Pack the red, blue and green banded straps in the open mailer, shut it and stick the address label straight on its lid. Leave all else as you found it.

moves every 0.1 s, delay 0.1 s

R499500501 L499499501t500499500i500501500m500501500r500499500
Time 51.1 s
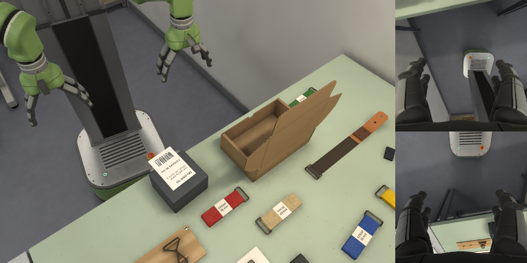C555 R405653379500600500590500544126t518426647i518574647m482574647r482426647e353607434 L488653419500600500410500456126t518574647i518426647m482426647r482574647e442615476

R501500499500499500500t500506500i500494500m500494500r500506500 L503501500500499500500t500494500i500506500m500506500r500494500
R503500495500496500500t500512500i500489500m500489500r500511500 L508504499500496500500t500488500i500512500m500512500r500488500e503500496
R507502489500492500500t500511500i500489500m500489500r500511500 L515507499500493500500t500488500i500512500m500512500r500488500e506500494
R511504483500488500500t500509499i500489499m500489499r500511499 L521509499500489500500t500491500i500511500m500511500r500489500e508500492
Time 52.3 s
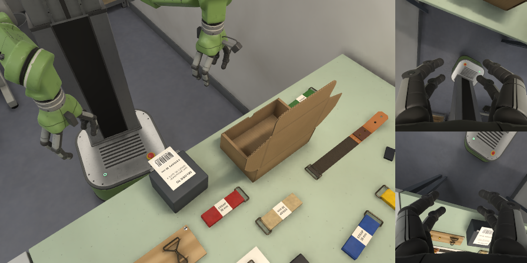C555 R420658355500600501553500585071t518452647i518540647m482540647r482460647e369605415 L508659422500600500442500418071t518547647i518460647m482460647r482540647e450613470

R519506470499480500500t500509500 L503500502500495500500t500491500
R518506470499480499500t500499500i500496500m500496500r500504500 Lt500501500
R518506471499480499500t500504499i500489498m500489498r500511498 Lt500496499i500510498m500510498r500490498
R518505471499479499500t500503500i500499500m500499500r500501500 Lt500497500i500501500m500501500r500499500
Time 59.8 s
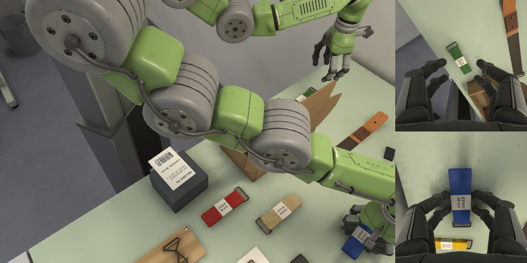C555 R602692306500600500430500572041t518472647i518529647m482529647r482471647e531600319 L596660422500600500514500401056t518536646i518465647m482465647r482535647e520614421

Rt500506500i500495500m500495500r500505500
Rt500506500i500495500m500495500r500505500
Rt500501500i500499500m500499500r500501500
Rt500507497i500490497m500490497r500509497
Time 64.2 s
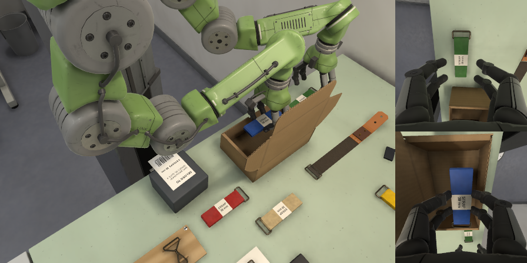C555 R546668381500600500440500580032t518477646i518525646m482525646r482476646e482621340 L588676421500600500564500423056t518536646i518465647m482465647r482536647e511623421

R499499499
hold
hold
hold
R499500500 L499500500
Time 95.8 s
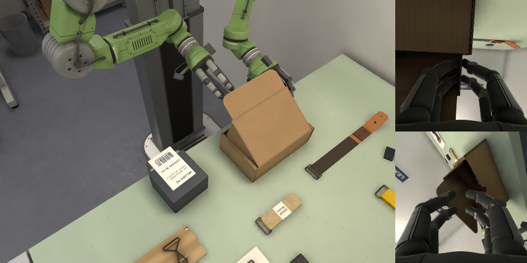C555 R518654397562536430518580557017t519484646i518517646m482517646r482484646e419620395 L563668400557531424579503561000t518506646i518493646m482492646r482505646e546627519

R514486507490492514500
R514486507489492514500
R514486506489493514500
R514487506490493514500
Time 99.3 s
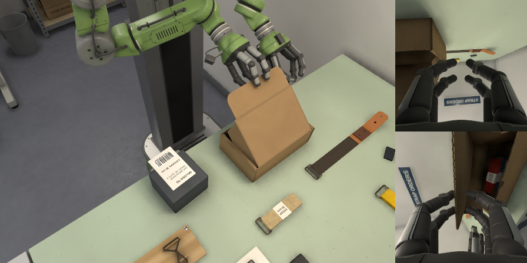C555 R539646396560544433471590533017t519484646i518517646m482517646r482483646e428628415 L572664419554558439579490560018t518517646i518483646m482483646r482517646e536618534

R512494503 L526498483514500513500t500514500i500485500m500485500r500515500
R512494503501500501500t500502500i500498500m500498500r500502500 L526499473513500515500
R511496502501500501500t500504500i500495500m500496500r500504500 L526500467513501516500
R509497501m500495500 L526500466512501516500i500498500m500498500
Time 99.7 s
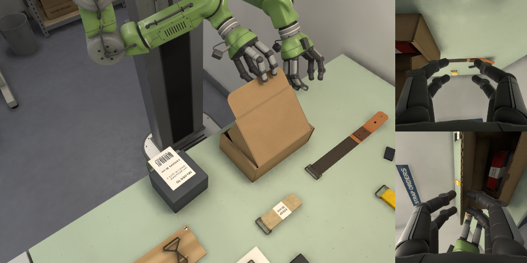C555 R544643398559546433470589534016t519484646i518516646m482516646r482484646e434630417 L583664412541578452581493559048t518532646i518468646m482468646r482532646e523627513

R506498501t500504500i500495500m500495500r500504500 L525499466512500516500
R503498501500500499500t500504500i500495500m500495500r500499500 L523499465512499517500t500503500i500497500m500497500r500503500
R500499501499500499500i500495500m500495500 L517499463511499517500t500509500i500491500m500491500r500509500
Rt500504500i500495500m500495500r500497500 L509500461510500517500t500514500i500486500m500486500r500514500
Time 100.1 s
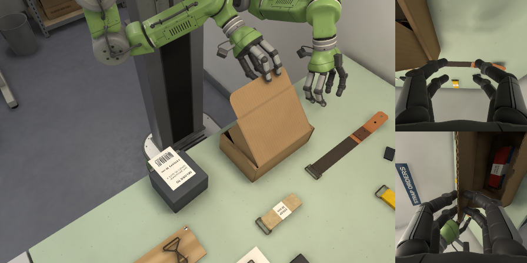C555 R546643398559546433470589535005t519490646i518510647m482510647r482487646e437630418 L593665397521592467581503558053t518534646i518466646m482466646r482534646e537632483

R499499500499500499500t500504500i500495500m500495500 L497502458509501517500t500517500i500483500m500483500r500517500
R500499500499500499500t500501499i500497498m500497498r500503499 L487504456508502517500t500518500i500482500m500482500r500518500
R499501500497500498500t500506497i500489495m500491495r500511496 L478506454507502517500t500518500i500481500m500481500r500519500
R499502501495500496500t500511494i500483491m500485492r500518493 L472507454505502516500t500516500i500483500m500483500r500517500
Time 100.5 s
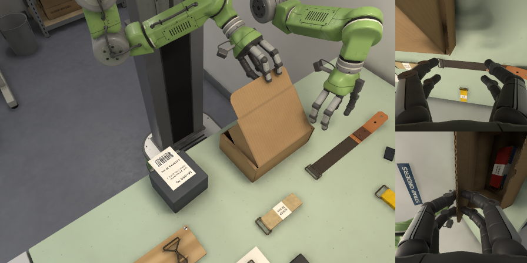C555 R547642398559544433471590533001t519490647i518508647m482506646r482486646e437630418 L590666379497598479580515558093t518555647i518447647m482447647r482553647e552626459

R499503501493500493500t500513493i500482490m500485492r500518492 L466508456503502514500
R498504502490500490500i500483491m500487493r500516493 L462509462501502511500
R498506502487500488500 L460510471499502508500r500502500
R498507502486500487500m500487494 L461509479497502505500i500499500
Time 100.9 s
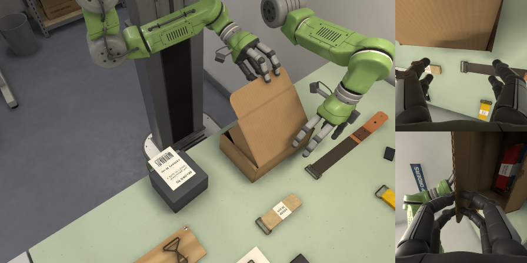C555 R546644398564526427483597520000t519491646i518506645m482504644r482489645e435630415 L574670360477596484578528556120t518568647i518433647m482433647r482568647e556618440

R499508502486500487500i500484492 L469507489497502503500
R500510501485499488500 L478505496498502502500
R501511500486499488500 L487502501499502501500
R501512500487500489500 L493501503499502500500
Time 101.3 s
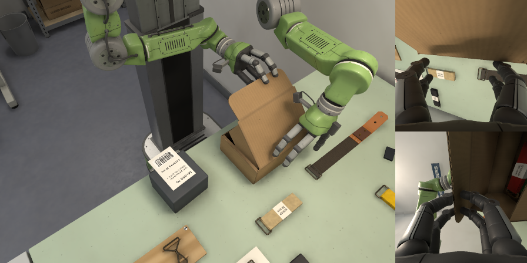C555 R546647398566499425501600500000t519490646i518505645m482504644r482488646e436631415 L564672357474595482579531553123t517570646i518432647m482432647r482568647e553619440

R502514499490500491500i500486494m500489495r500517492
R503515497493500494500 Lt502496501
R503516496495500496500 L498501503501499501500
R504516495 L497502503t503495501
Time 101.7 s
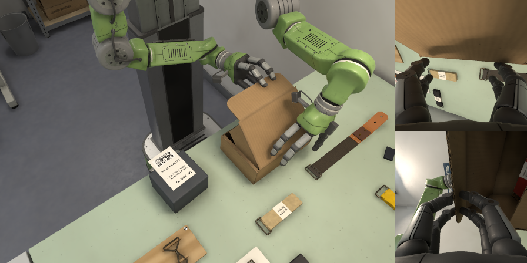C555 R546652398566483426511599488000t519490646i518503645m482503645r482489645e440633417 L564672357474595482580531551123t517570646i518432647m482432647r482568647e553619440

R505515494
R504514494 Lt503494502
R504511494m500486493r500513494 Lt503494502
R504509495m500484492r500511495
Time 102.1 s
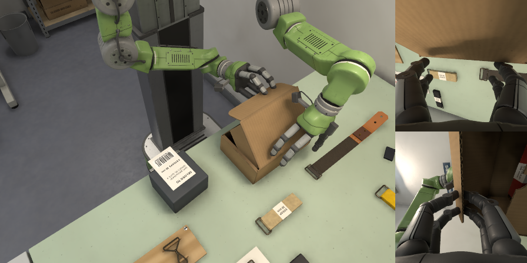C555 R548657396565482427512598486000t519491645i518505646m482506646r482492644e442633418 L564672357474595483580531551123t518570646i518432647m482432647r482568647e553619440

R503507496 L497501503t503493502
R502505497501500500500i500485491m500482490
Lt503493502
R501502498 Lt503492502
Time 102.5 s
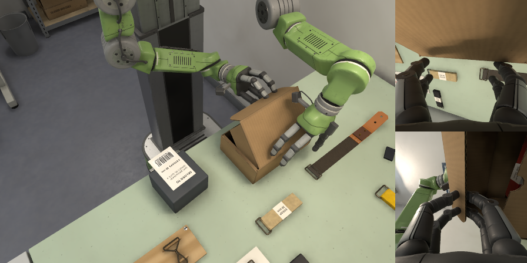C555 R548659395565481427512598486000t519491645i518505646m482508647r482492644e443634420 L564672357475595483580531551123t518570646i518432647m482432647r482568647e553619440

hold
hold
Rt500510496i500488493m500485492r500508497 Lt502492502
R500502499t500503499i500496498m500495498r500503499 Lt502491502
R500503499502500501500t500499500i500501500m500501500r500499500 L496501504501500501500
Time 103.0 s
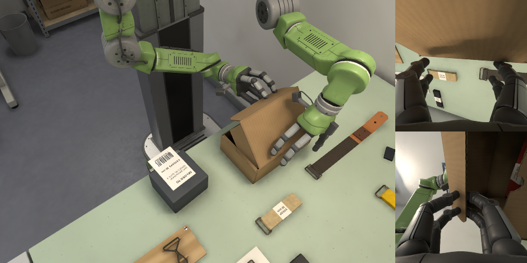C555 R549659395565481427512598486000t519491645i518506646m482508647r482492644e444634420 L564672357475595482581531551122t519569646i518432647m482432647r482568647e553619440

R500503499503500502500t500499500i500501500m500501500
R500503499503500502500t500498500i500502500m500501500r500498500 L496501504500501501500
R500503500503500502500t500498500i500502499m500502499r500497500 L496501504500501501500
R500503500t500495500i500507499m500507499r500493500 L496501504501502501500
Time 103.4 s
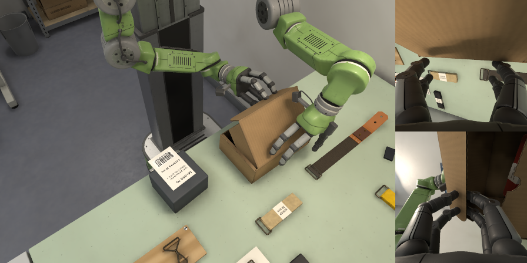C555 R549660395566484426510599488004t519488645i518508647m482510648r482490644e443634420 L563672357474595483582531548119t519567647i518432647m482432647r482568647e553619440

R500503500503500502500t500491501i500511500m500512499r500489502 L496501504501502501500
R500503500504500503500t500491501m500509500r500491502 L496501504501502501500t501496501
R500503500504501504500t499492501i500507501m500505500r500495502 L496501505500502501500t501497501
R499503501506501506500m500501500r500499501 L496501505500503501500
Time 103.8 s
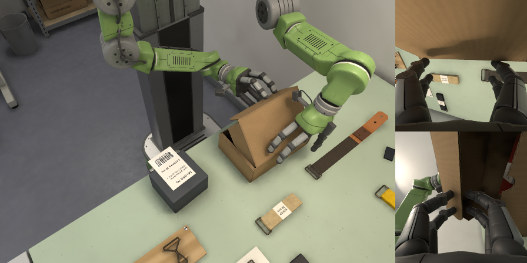C555 R548662395566488426508599492023t519478646i518517646m482519647r482481645e442634419 L562672358473595485584531545118t519565647i518432647m482432647r482568647e553619440

R499503502509500508500t500504499i500493498m500493498r500505499 L497501505500503501500t501498501
R498503502512500510500t500508498i500490497m500490497r500509497 L497501504501503500500
R497504503514500512500 L497501504501504500500t501499500
R496505503515500513500t500506499r500507498 L497501505501504501500t501500500
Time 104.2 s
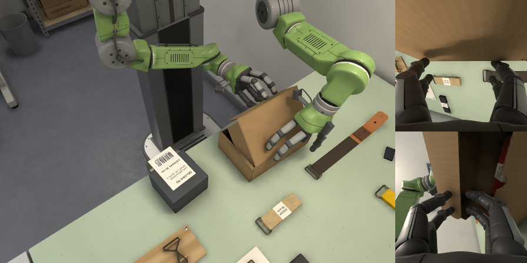C555 R548664396566503425498600503021t518477646i518514645m482516645r482480646e440633418 L562672359472595486586531540118t519565648i518432647m482432647r482568647e553619440

R496506503515500514500t500507499i500496499m500497499r500504499 L497501505500504501500
R497506503515500514500t500508498i500495498m500497499r500504499 L498501505500504500500t501501500
R498506504515500514500t500508498i500498499r500505499 L498501505500504500500
R497507505515500513500t500498502i500511503m500510503r500492503 L498501505501504500500t501501499
